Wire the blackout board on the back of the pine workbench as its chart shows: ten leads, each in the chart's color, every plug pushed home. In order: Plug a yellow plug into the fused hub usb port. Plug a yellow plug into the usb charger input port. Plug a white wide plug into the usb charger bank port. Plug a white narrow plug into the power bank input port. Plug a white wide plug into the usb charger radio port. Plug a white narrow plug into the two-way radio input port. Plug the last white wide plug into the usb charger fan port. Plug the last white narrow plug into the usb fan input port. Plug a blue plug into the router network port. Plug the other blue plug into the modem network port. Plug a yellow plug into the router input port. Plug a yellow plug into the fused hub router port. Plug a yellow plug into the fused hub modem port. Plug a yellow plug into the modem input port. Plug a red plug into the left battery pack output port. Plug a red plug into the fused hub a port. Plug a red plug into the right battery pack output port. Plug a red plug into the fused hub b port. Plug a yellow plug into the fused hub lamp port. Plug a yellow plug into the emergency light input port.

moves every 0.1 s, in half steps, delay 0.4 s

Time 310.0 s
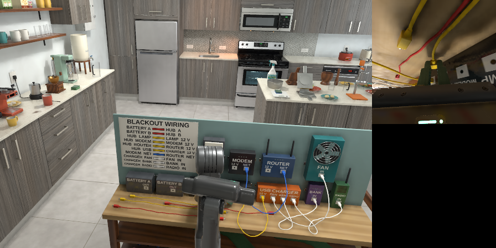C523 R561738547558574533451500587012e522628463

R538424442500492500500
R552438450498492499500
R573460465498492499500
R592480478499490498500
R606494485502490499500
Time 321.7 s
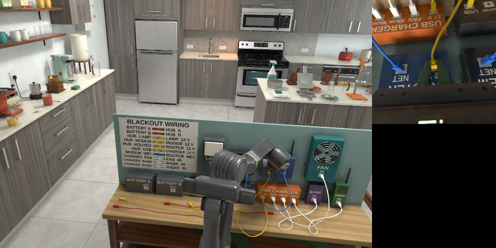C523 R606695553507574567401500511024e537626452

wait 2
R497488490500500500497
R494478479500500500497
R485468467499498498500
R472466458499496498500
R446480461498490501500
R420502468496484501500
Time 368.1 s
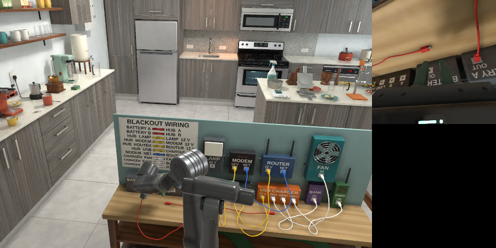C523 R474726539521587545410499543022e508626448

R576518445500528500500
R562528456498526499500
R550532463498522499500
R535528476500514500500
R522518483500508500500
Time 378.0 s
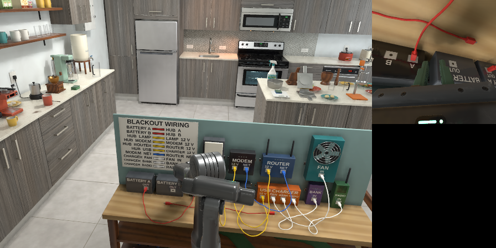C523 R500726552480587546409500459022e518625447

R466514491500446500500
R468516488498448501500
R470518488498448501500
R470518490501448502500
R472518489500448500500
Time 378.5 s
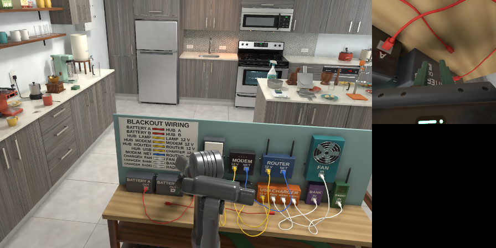C523 R490728550461587530439500420022e518626454

R476518488500454500500
R481512491500466500500
R488508495500478500500
R495502497500488500500
hold
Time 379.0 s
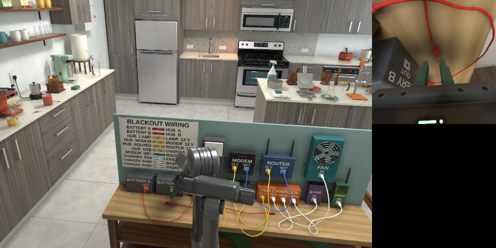C523 R483732547452587511478500402022e516628463

R501498498
hold
R499500498
R498508499
R494516500501502502500
R490528501501504502500
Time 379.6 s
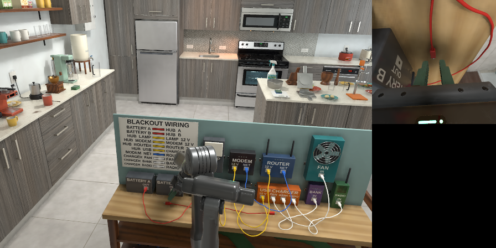C523 R480734546451587503493500400022e514629468

R487534499
R492532500
R498526499
R499518498
R501510498
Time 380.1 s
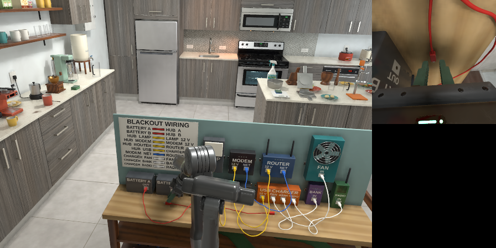C523 R478740546450586504491500400022e513631471

R502504499
R502502499
hold
R501502498500500500478
hold
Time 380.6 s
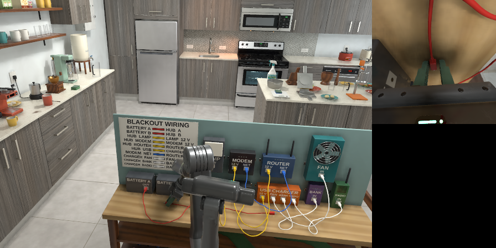C523 R478744547450586504491500400022e512632473

hold
hold
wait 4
R501492498
R499478498
R494456500501502498500
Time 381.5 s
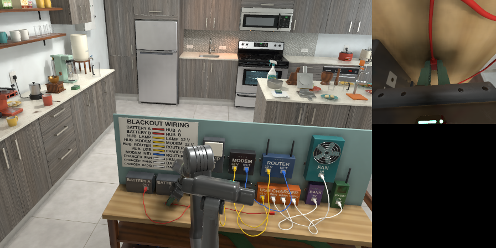C523 R478744547449586505491500400012e512632473

R485446498
R462450498500504500500
R437464503501508502500
R410478505501512502500
R396486506500514500500
R390492506500514500500
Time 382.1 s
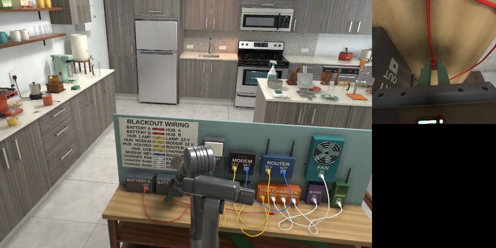C523 R475735547451587506489500401012e512630467

R390492506501514502500
R390492506501514502500
R390490508501514502500
R390492508501514502500
R391492506500516500500
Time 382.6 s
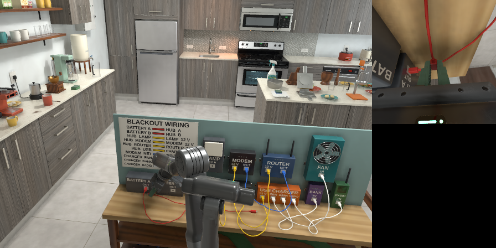C523 R453731548452587510479500402012e505630466

R391490506500516500500
R391490506501514502500
R394490507501514502500
R400492505502516501500
R432494502502520501500
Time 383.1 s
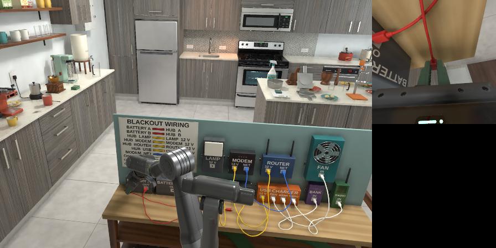C523 R423729550453587517466500406012e492635469

R477494500501524502500
R536494496501532502500
R583500491500538500500
R607500489500542500500
R616502490500542500500
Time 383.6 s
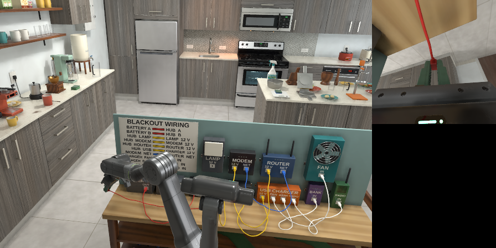C523 R396727552457587525450500413012e477641471

R618502490500544500500
R617502488499544498500
R617502488501544498500
R619504487501544498500
R617504488500542500500
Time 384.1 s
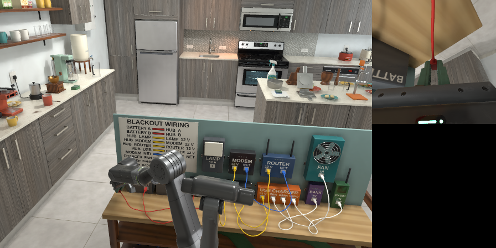C523 R419728550467586539423499436012e490633462

R617502488500542500500
R619502487499544498500
R618504485499544498500
R609508490500540500500
R596512496500536500500
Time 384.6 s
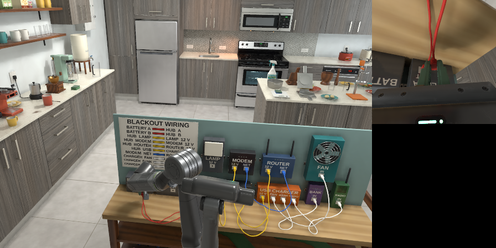C523 R450729547485586548404500471012e503627454

R569522510499526498500
R541528522499514498500
R521524521500506500500
R509514516
R502504508
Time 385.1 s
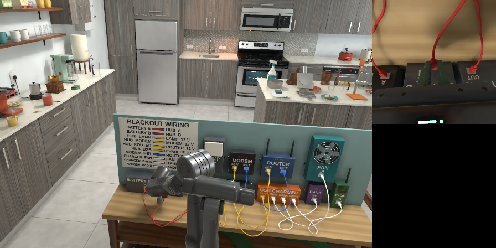C523 R476731545502587550400499505012e509626450

hold
R500498500
hold
R501500502
R504500515
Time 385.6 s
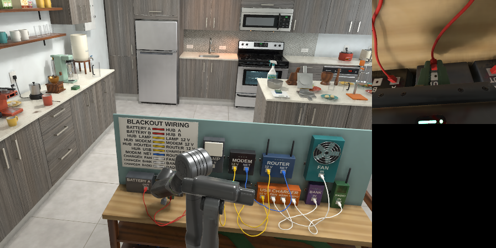C523 R482736549506587550401500512012e507627455

R506498529
R505498534
R506498527
R504498522
R503498520
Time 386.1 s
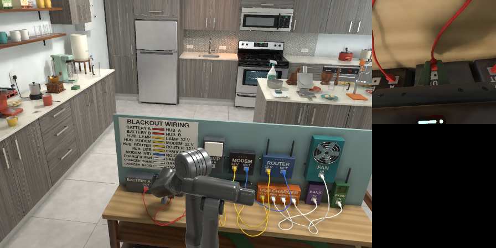C523 R483736553505587550401500511012e507628458

R503500518
R502502516
R502502516
R503502518
R503502518502500499500
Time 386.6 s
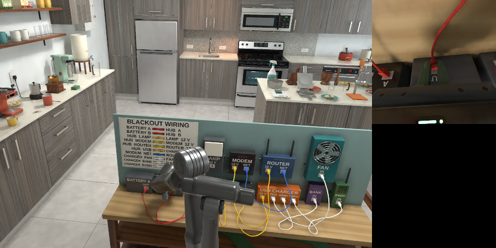C523 R483736559506587549401500512012e505629461

hold
hold
R502502506
R501500502502500499513
hold
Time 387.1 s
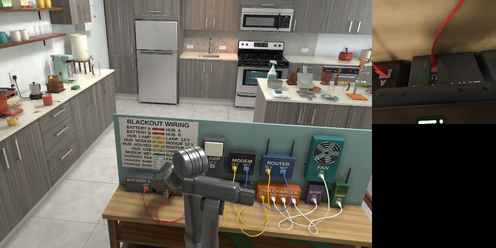C523 R484736561506587549401500512012e505630464

hold
hold
hold
hold
R500486492
R501472483
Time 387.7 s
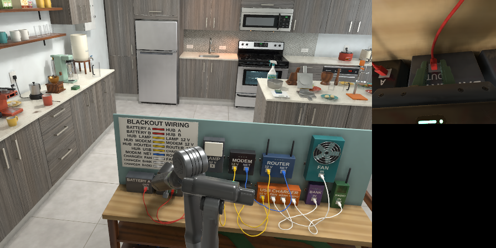C523 R484736561506587550401500512025e505630464

R509458473501506502497
R525454464498514501500
R555462466500528500500
R585478470500542500500
R606492472500550500500
R615500472500556500500
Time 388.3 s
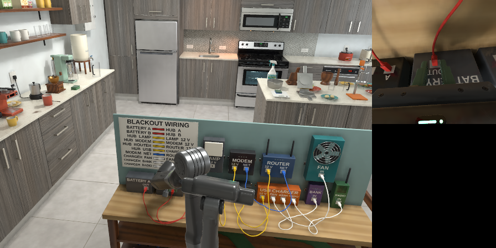C523 R485729557507586550401500515025e509627456

R619502473500558500500
R617502473500558500500
R613508473499556498500
R603516473499554498500
R589528477499548498500
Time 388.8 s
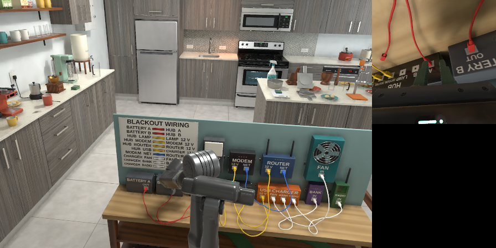C523 R506725550524587544413499549022e514625451

R573534479500542500500
R552530485500532500500
R533520491499520498500
R515512496499510498500
hold
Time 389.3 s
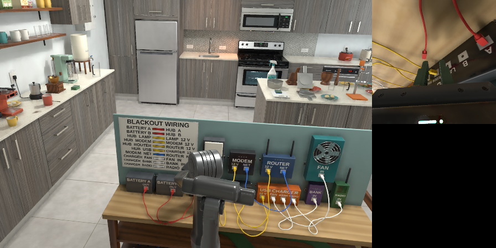C523 R536730543543587525450500587022e517626455

hold
hold
R504506501500502500500
R510516506500506500500
R513528509500508500500
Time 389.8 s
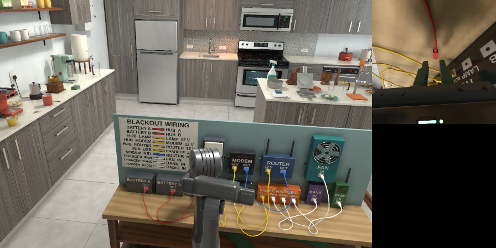C523 R542734541546587519462500592022e517627459

R513534509500510500500
R510534506
R505528503
R502518499500502500500
R499510498
R499506498
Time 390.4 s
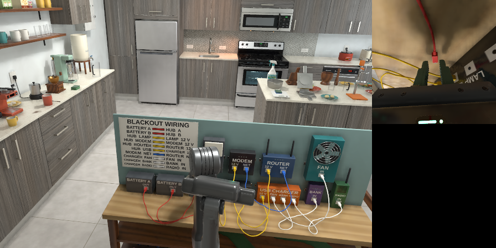C523 R545739543547587516467500594022e517628465

hold
hold
R500502500500500500478
hold
hold
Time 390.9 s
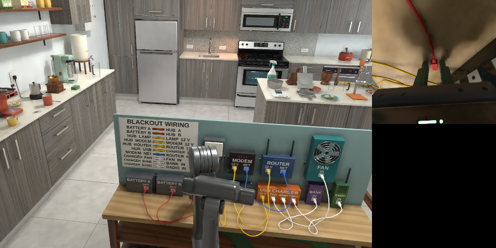C523 R545744543547587516469500595022e516630469

hold
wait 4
R496492495
R491480490
R481462485500498500500
R474450482500496500500
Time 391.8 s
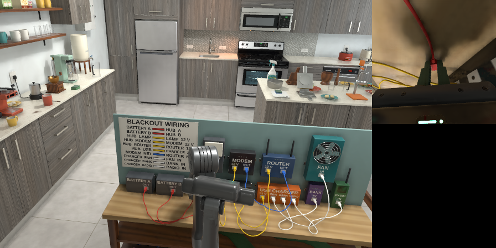C523 R545744544548587516469500595012e516630469

R472452483500486500500
R474462489500476500500
R474476495500462500500
R475488501500452500500
R476494503500446500500
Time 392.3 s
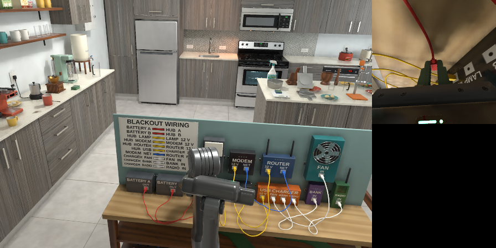C523 R541736541547586517466500594012e516628462

R474494505501446502500
R474494505501446502500
R476496503500444500500
R473496501500444500500
R473496501500446500500
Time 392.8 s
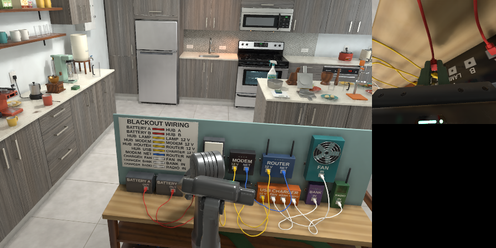C523 R534731540537586534432500573012e518625449

R476500505500450500500
R480506510500456500500
R486516518500470500500
R494526524500482500500
R500524523
